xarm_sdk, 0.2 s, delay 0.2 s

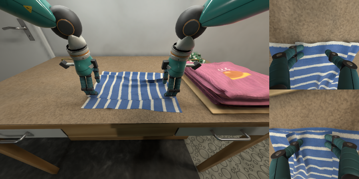R 522 -144 825, 20 -1 -98, -98 0 -20, 58, tips 0 -39 146, 12 36 146, -12 36 146. L 530 179 826, 21 0 -98, 98 0 21, 58, tips 0 39 146, 12 -36 147, -12 -36 147. Base. Head 0 37. Camera 195 0 1060, 80 0 -60, 0 -100 0
right.set_servo_cartesian([522.2, -144.3, 824.9, -168.3, -0.6, -90.0])
right.set_gripper_position(394)
right.move_thumb(0.0, -39.3, 145.7)
right.move_index(11.5, 36.2, 146.1)
right.move_middle(-11.5, 36.3, 146.1)
left.set_servo_cartesian([530.2, 178.6, 825.7, 168.0, -0.3, 90.0])
left.set_gripper_position(392)
left.move_thumb(0.0, 39.3, 145.8)
left.move_index(11.5, -35.5, 146.7)
left.move_middle(-11.5, -36.3, 146.7)
base.move(0.0, 0.0, 0.0)
head.move(0.1, 37.1)

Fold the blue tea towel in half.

right.set_servo_cartesian([506.9, -145.7, 822.7, -168.4, -0.7, -89.9])
right.set_gripper_position(425)
right.move_thumb(0.0, -39.4, 145.6)
right.move_index(11.5, 40.7, 146.6)
right.move_middle(-11.5, 41.3, 147.0)
left.set_servo_cartesian([518.2, 179.2, 823.4, 168.0, -0.3, 90.0])
left.set_gripper_position(426)
left.move_thumb(0.0, 39.1, 145.9)
left.move_index(11.5, -41.1, 146.5)
left.move_middle(-11.5, -40.1, 146.7)
base.move(0.1, -0.1, 0.0)
